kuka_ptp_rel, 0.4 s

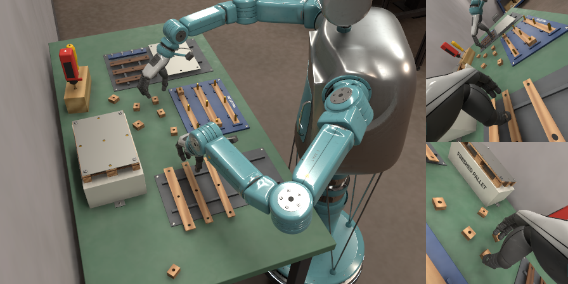R joints 87 25 -83 67 80 -51 0, 649 -103 64, 0 0 -100, 76 65 0, 48, tips 15 15 125, 21 78 125, 4 78 125. L joints 64 64 -62 115 78 -56 -3, 472 224 65, 0 -1 -100, -65 76 -1, 44, tips 15 -18 124, 21 -77 125, 4 -77 125. Torso joints 289. Base. Camera 315 1086 1016, 8 -71 -70, -99 -11 0

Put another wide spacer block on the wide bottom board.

R: PTP_REL {A1 0.01, A2 -0.52, A3 -0.02, A4 -0.73, A5 0.08, A6 -0.05, A7 -0.25}
R: GRIP(47.8)
L: PTP_REL {A1 -0.16, A2 0.09, A3 0.01, A4 -0.56, A5 0.47, A6 0.27, A7 -0.75}
L: GRIP(44.5)
SET_base({forward 3.6, left 2.1, turn_left 1.34})
